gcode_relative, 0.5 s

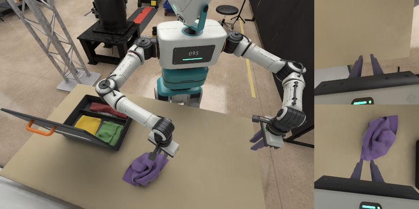R 520 -195 81, 0 0 -100, -68 -73 0, 28. L 522 269 82, 0 1 -100, -93 36 0, 30. Base. Camera 746 -230 780, -61 4 -79, 10 99 -2

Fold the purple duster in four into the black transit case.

T1 G91 G1 X12.9 Y19.9 Z-35.0 A0.1 B0.1 C-2.1 S24.8
